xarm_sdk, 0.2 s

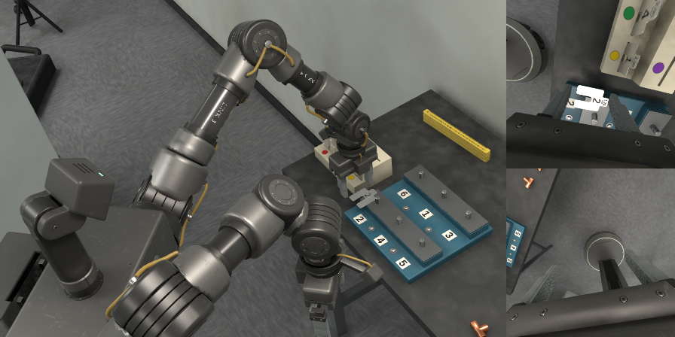R 448 88 341, 0 0 -100, 0 -100 0, 110. L 379 614 76, 0 0 -100, 70 72 0, 63. Camera 683 -555 1349, -32 65 -69, 95 27 -18
right.set_servo_cartesian([448.1, 88.3, 340.5, 180.0, 0.0, 0.0])
right.set_gripper_position(850)
left.set_servo_cartesian([379.3, 614.4, 76.3, -180.0, -0.2, 135.9])
left.set_gripper_position(487)

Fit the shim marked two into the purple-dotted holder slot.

right.set_servo_cartesian([448.4, 88.8, 340.4, 180.0, 0.0, 0.0])
left.set_servo_cartesian([378.7, 614.9, 62.2, -180.0, -0.1, 135.9])
left.set_gripper_position(463)
